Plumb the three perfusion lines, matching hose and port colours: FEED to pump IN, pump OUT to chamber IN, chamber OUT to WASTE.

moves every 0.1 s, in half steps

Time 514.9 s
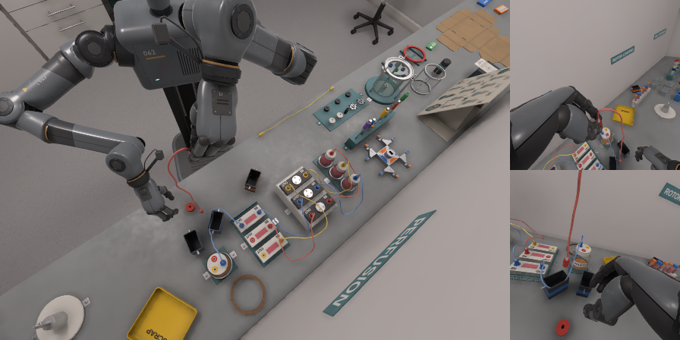C566 R447702303530595508528500404032t517522623i526571624m506571624r487540566e340652356 L483600303460591490472498596000t517457623i525438627m506467614r486457556e540620381

hold
R510500495502500498500
R525498487502500496500
R547498479504500492500
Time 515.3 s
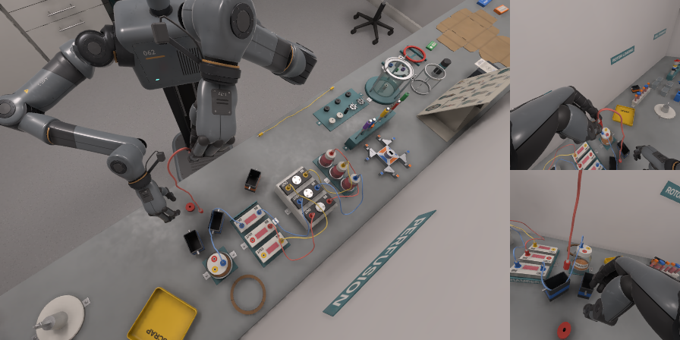C566 R450702302531595510528500404032t517522623i526571624m506571624r487540566e342654354 L483600303460591490472499596000t517457623i525438627m506467614r486457556e540620381

R562498472507500488500
R566498474505498488500
R561496482503500490500
R548496495
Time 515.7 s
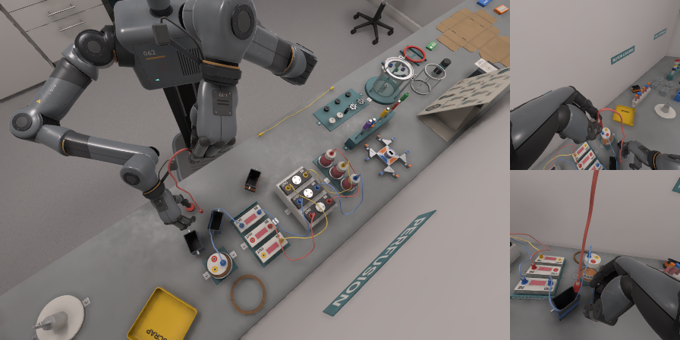C566 R464701296538591514529502404032t517522623i526571624m506571624r487540566e353659348 L483601303460591490472498596000t517457623i525438627m506467614r486457556e540620381

R536494504500500498500
R526496506
R516498505
R506500502
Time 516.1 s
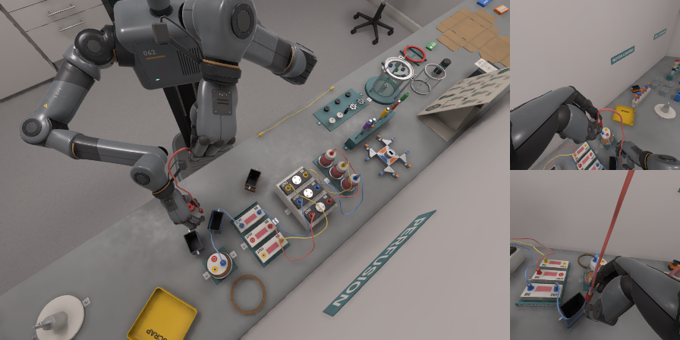C566 R470700297539591514529502404032t517522623i526571624m506571624r487540566e358661345 L483600303460591490472499596000t517457623i525438627m506467614r486457556e540620381

R502500502 Lt509461476
hold
hold
R500498502500500498500t500504500i500496500m500496500
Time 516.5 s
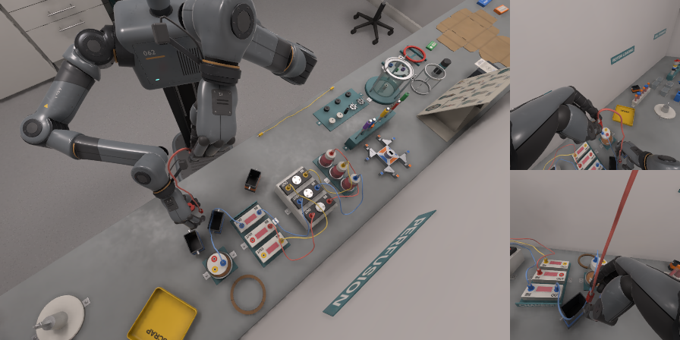C566 R470700297539591514529502404032t517522623i526571624m506571624r487540566e358661345 L483600303460591490472498596000t517457623i525438627m506467614r486457556e540620381

hold
Rt500504500i500496500m500496500
Rt500504500i500496500m500496500
Ri500496500m500496500
